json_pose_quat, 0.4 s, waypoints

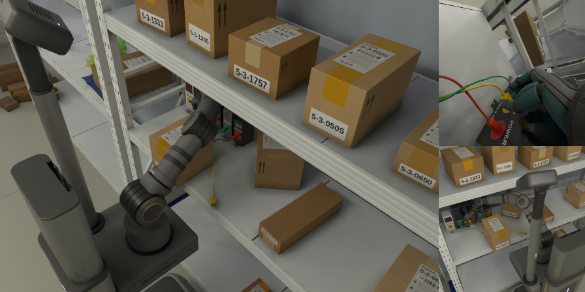R 541 343 87, 27 0 -96, -2 100 -1, 12, tips 13 25 105, 20 50 106, 5 49 105. Base. Camera -236 -681 1029, 49 57 -66, 76 -65 0
{"arm": {"position": [0.541, 0.343, 0.087], "rotation": [0.135, -0.013, 0.991, -0.003], "gripper": 0.012, "thumb": [0.013, 0.025, 0.105], "index": [0.020, 0.050, 0.106], "middle": [0.005, 0.049, 0.105]}, "base": [0.000, 0.000, 0.000]}

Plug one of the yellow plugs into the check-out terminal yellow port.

{"arm": {"position": [0.548, 0.361, 0.056], "rotation": [0.157, -0.005, 0.988, 0.003], "gripper": 0.000, "thumb": [0.013, 0.045, 0.098], "index": [0.019, 0.042, 0.102], "middle": [0.005, 0.039, 0.100]}}
